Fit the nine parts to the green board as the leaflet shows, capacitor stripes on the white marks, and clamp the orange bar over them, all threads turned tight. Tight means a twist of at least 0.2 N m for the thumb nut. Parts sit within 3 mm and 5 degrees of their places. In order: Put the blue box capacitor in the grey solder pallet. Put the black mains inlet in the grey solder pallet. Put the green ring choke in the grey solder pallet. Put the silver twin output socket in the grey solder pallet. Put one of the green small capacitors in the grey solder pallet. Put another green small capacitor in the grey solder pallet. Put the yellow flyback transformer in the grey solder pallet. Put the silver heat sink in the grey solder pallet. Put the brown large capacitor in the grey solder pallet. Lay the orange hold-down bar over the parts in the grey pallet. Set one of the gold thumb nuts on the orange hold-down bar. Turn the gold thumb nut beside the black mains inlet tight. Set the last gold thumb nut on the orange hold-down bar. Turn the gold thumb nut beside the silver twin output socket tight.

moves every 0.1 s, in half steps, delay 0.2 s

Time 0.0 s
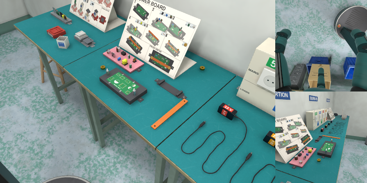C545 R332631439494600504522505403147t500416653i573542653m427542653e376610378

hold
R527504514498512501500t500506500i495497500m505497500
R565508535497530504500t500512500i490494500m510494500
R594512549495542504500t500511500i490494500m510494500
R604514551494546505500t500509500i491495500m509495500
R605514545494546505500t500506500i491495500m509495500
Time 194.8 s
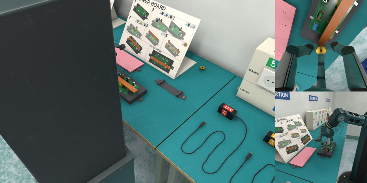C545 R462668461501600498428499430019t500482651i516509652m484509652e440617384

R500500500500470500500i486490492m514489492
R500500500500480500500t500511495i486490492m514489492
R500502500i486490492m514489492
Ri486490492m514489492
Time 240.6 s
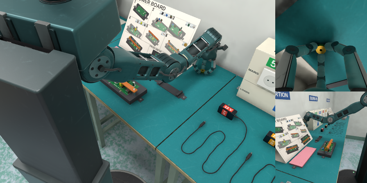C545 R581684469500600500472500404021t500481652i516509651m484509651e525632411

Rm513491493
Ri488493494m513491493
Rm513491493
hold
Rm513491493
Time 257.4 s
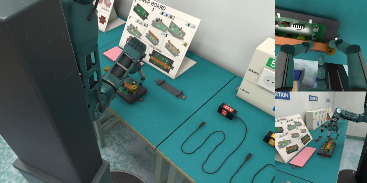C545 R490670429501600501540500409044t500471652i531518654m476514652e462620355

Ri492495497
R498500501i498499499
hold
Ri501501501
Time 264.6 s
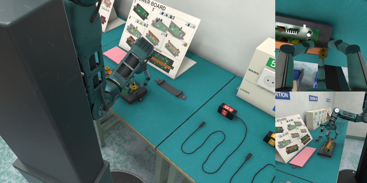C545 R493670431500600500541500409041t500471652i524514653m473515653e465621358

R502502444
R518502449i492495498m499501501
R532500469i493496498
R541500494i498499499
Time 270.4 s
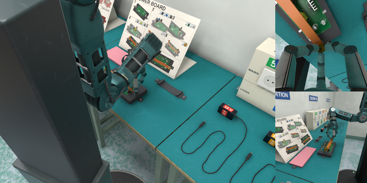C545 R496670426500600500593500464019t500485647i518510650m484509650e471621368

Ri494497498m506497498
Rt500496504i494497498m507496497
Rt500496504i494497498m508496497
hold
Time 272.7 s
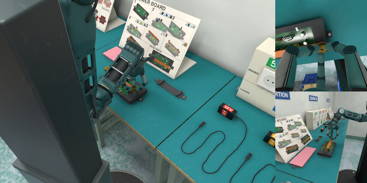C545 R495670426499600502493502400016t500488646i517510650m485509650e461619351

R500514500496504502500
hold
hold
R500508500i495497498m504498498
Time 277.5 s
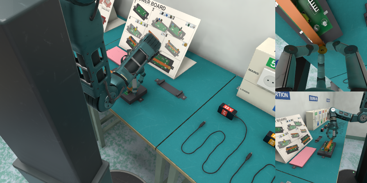C545 R494670426500600500593500463022t500485646i519511651m482511650e471621368

hold
Rt500497501i502501500m498501500
Rt500488504i507504501m492505501
R500500500t500483506i507504502m490506502
Rt500487505i506504502m493504502
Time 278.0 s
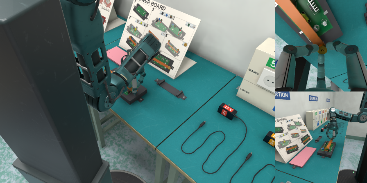C545 R494670426500600500593500463025t500483647i520512650m481511650e471621368

Rt500494502
hold
hold
R500498500
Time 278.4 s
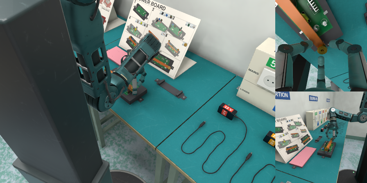C545 R494670426500600500593500463047t500468652i527516652m472516653e471621368

hold
R502498499
R504498498
hold
hold
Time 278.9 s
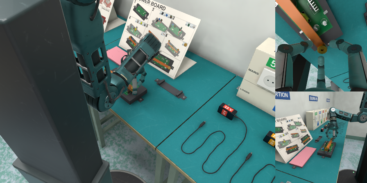C545 R495670426500600500593500463047t500468652i527516653m472516653e471621368

hold
R503500501t500504500i496497500m504497500
hold
R503502501t500504500i495497500m505497500
Rt500499500i499499499m501499499
Rt500506498i491495496m509495496
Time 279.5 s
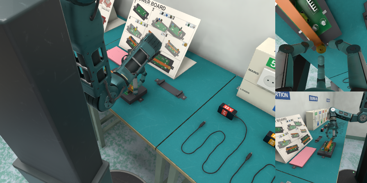C545 R495670426500600500593500463039t500471652i524514653m476514653e471621368

R500502500t500501500i499500500m501499500
Rt500504499i495497499m505497499
R500502500t500511496i487492494m513492494
Rt500500501i503502501m498501501
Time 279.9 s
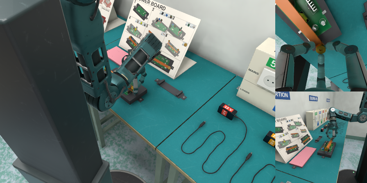C545 R495670426500600500593500463030t500474651i519511651m480511651e471621368

Rm495503502
Rt500495503i508504503m494504503
Rt500498501i503502501m497502501
Rt500502500i498499500m502499500
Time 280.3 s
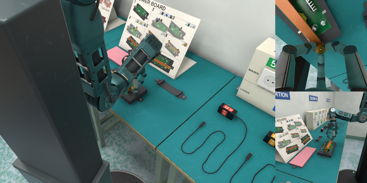C545 R495671426500600500593500463031t500476652i520512652m480512652e471621368

R498502501t500506500i496498500m505497500
Ri496498500
Rt500505500i496498500m505497500
Rt500505500i496498500m501500500
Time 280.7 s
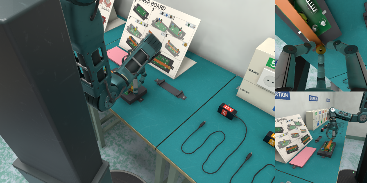C545 R495671426500600500593500463028t500478653i520511652m481511653e471621368

Rt500503500i496498500m500500499
Rt500500499i498499500
R500502500500506500500t500512494i485492492m518490491
R499502498501538502500t500523487i473484481m531482480
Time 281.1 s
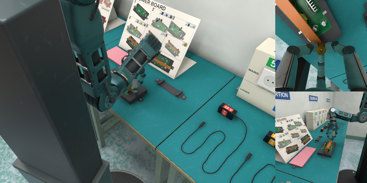C545 R495671426500600500593500463023t500481653i517510653m481511653e471621368

R499500498501568502500t500523487i473484480
R500498500500554500500
Rt500525485i470483477m531482477
R500498500500504500500t500528483i467481474m534480474
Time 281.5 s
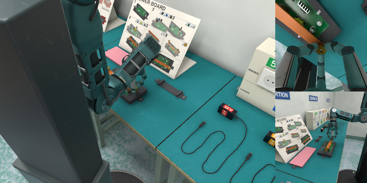C545 R495671426499600500577501436018t500483652i515509652m484509652e468621364

Rt500530481i464479470m536479470
R500498500500508500500
R500498500500544500500
R500498500500584500500
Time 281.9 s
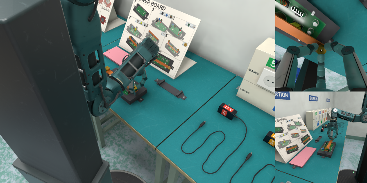C545 R495671426499600500574501433018t500483652i515509651m484509652e467621363

R499498498500606500500
R499498498502604499500
R498498501502566499500
R498498501502528499500
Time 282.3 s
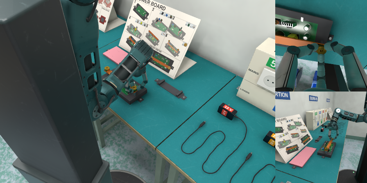C545 R495671426499600500526500403018t500484652i515509651m484509652e462620354

hold
hold
R499498498500530500500
R499498498500552500500
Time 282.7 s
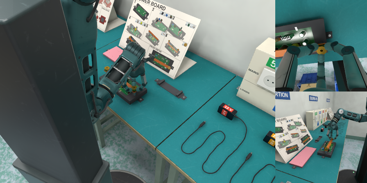C545 R495671426499600501507501400018t500484651i516509652m484509652e461620353

R500500496500542500500
R497500495t500526483i463479468
hold
hold
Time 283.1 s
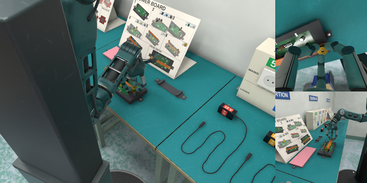C545 R496671427499600502483502402017t500487650i516509652m483510652e461619351

Rt500513493i479488487m522488488
Rt500499500i500500501m501500500
Ri501500500m499500500
Rt500499500i501500500
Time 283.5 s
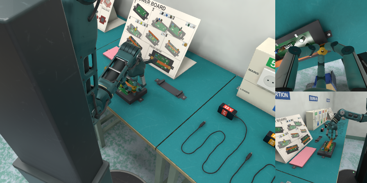C545 R496671427500600502482502402018t500487650i516509652m482510653e461619351

Rt500499499i501500499m499501499
Rt500499499i501500499m498501500
Rt500492500i505503499m494503500
R499500498t500489501i506503499m496502500
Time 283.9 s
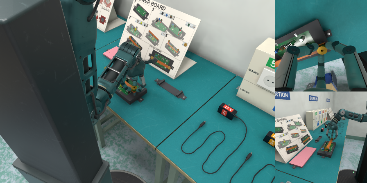C545 R495671427499600502481502402024t500483651i519511653m481511652e461619350

Ri504502500
Rt500496501
Rt500500501
hold
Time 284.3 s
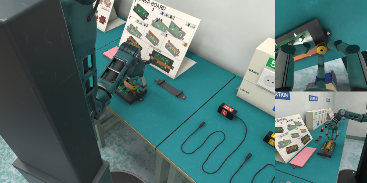C545 R495671426499600501481501402038t500472653i524514652m477513652e461619350

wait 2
R500482500t500497499i502501500m497502500
R504464500502500499500t500492499i507504500m492504500
R524450509512500492500t500487500i512507500m488507500
R546446518523498487500t500487500i512507500m489507500
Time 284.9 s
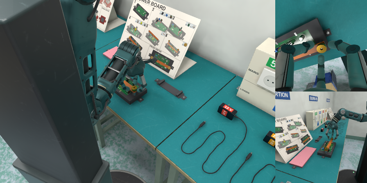C545 R495667426500600502481502402043t500469652i526515652m474515652e461619350

R561440522525498484500
R567436526523498483500t500496500
R567438524522498481500
R559446521523498478500
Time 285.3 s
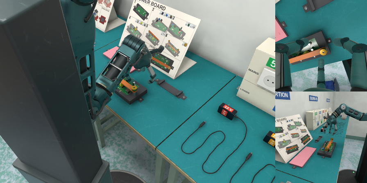C545 R507655431510598518484520403069t500457652i537522652m463521652e460620353

R535468512516500486500
R512488506
hold
R500500500
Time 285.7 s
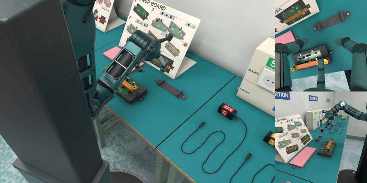C545 R515647434519594529487531406070t500457652i538522652m463522652e460620355

hold
hold
hold
hold
hold
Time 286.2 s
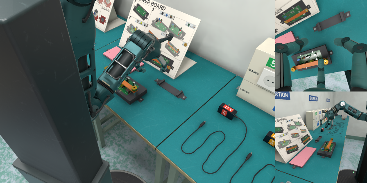C545 R516647434519594529487531406070t500457652i538522652m463522652e460620355

hold
hold
hold
hold
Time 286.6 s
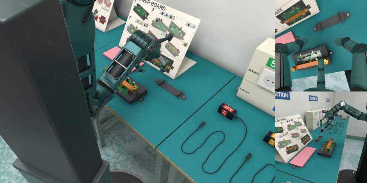C545 R515647434519594529487531406070t500457652i538522652m463522652e460620355

hold
hold
hold
hold
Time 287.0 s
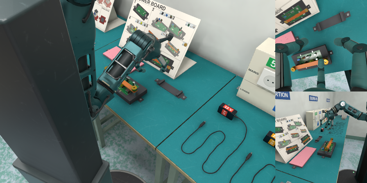C545 R515647434519594529487531406070t500457652i538522652m463522652e460620355

done
